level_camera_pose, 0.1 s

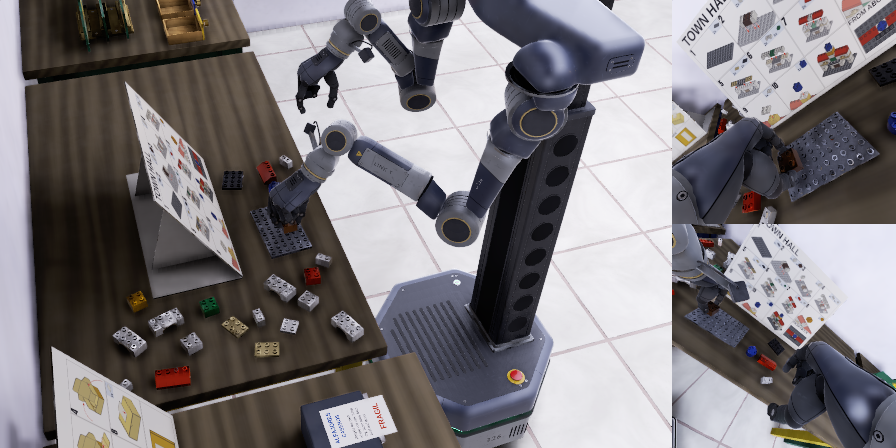R -32 1059 1515, 0 100 0, -94 0 -33, 34, tips 15 13 124, 15 80 125, 6 44 74, -10 40 66, -21 39 59. L -90 1183 1254, 1 100 -1, 93 0 37, 14, tips 15 -27 124, 15 -68 125, 6 -45 63, -10 -42 57, -22 -41 52. Base. Camera 1243, 1 69 73, 100 -1 0
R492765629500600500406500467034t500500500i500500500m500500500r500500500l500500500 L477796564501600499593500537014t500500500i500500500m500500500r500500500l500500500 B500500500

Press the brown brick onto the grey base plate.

L473799571500600499592500538000t502484496i502518495r500498499l500499499
